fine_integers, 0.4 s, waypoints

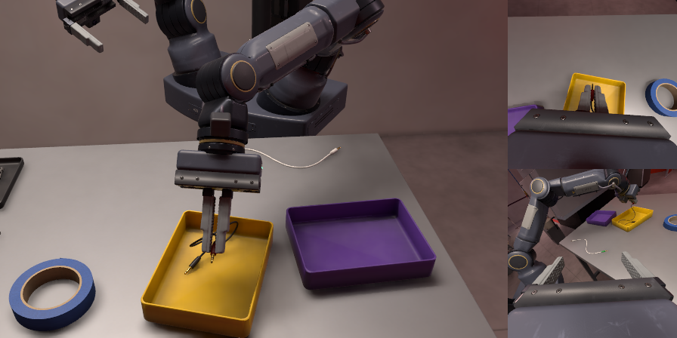R 438 -42 223, 2 92 -38, 97 -12 -22, 110. L 733 395 106, 60 30 -74, 45 -89 1, 6. Camera 1125 699 571, -70 -43 -57, -53 85 1
43773,-4171,22301,-16468,-12576,-8660,11000,73295,39454,10594,-27044,-6536,-10569,642

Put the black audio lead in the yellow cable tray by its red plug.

43807,-4186,22283,-16464,-12580,-8669,11000,73800,40627,5510,-27802,-6001,-9754,36
